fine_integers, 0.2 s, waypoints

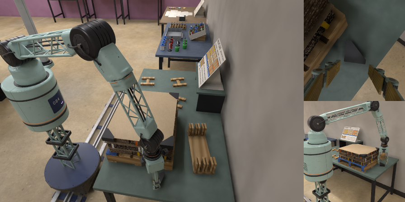R 832 -306 70, 0 0 -100, 46 -89 0, 89. Base. Camera 939 -824 1055, -15 76 -63, 99 17 -3
83206,-30636,6962,-30476,-7503,30,8877,0,0,0

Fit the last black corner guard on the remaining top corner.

83188,-30613,4657,-30499,-7503,-23,8876,0,5,0
